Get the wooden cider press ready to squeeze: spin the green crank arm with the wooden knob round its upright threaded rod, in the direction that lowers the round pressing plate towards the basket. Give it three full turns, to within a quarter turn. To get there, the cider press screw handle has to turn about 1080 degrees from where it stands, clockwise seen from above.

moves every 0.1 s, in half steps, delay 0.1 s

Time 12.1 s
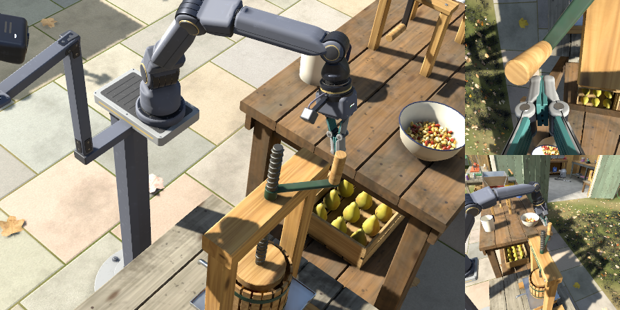C546 R576746494518595475426530560000e498699538

R496500390496500499500e534554450
R477500392495500497500
R461498399495500497500
R445498406493500496500
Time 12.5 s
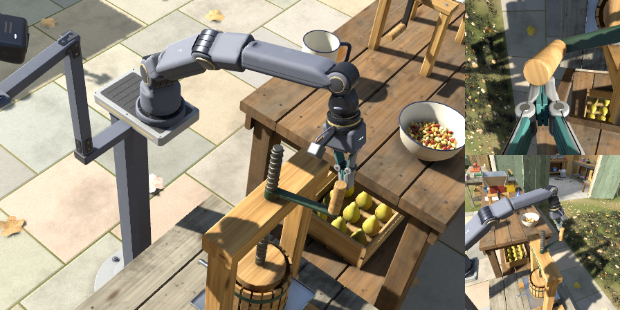C546 R575746467519594473426532560000e506713525

R433498415493500496500
R420498429
R410500443500500500500
R401500459503500503500
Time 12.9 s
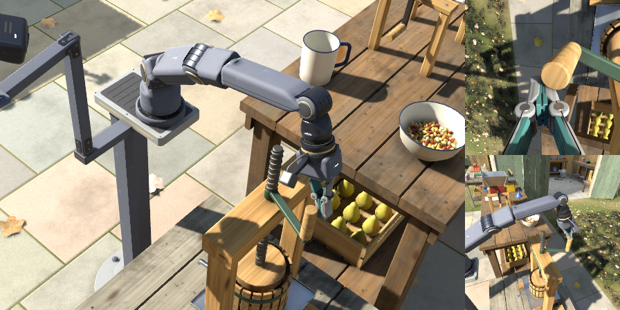C546 R559746450521593471427535558000e498714520

R395498474505500503500
R395498493503500503500e418468508
R395500511503500503500e410458525
R397500530e419446549
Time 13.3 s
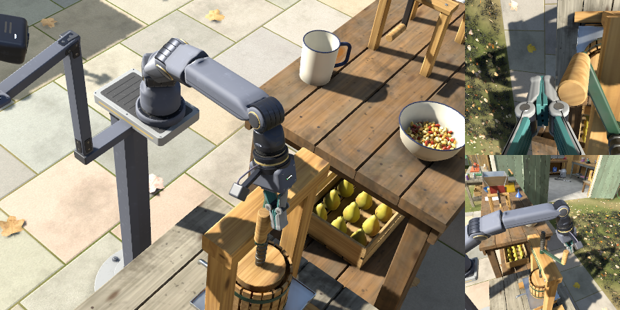C546 R536746446519594473426532559000e480707522

R402500545e438436576
R411500560e462432596
R422500573e486438608
R436502586e507444616
